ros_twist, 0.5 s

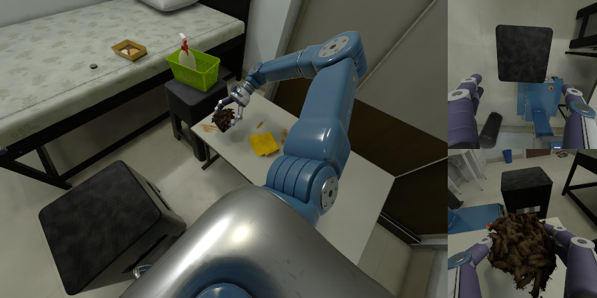R 459 -399 596, 7 83 -56, 99 -11 -4, 72, tips 0 -48 145, 12 39 147, -12 44 147. L 546 225 856, 0 0 -100, 0 -100 0, 126, tips 0 75 145, 12 -74 147, -12 -74 147. Camera 120 -49 1121, 36 -38 -85, -71 -71 1

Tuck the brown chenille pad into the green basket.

right_twist: {linear: {x: 0.162, y: -0.088, z: 0.101}, angular: {x: -0.09, y: 0.05, z: -0.68}}
right_gripper: {position: 0.054}
right_thumb: {thumb_x: 0.000, thumb_y: 0.000, thumb_z: 0.000}
right_index: {index_x: 0.000, index_y: -0.001, index_z: 0.000}
right_middle: {middle_x: 0.000, middle_y: 0.001, middle_z: 0.000}
left_twist: {linear: {x: 0.000, y: 0.000, z: 0.000}, angular: {x: 0.00, y: 0.00, z: 0.00}}
left_gripper: {position: 0.126}
left_thumb: {thumb_x: 0.000, thumb_y: 0.000, thumb_z: 0.000}
left_index: {index_x: 0.000, index_y: 0.000, index_z: 0.000}
left_middle: {middle_x: 0.000, middle_y: 0.000, middle_z: 0.000}
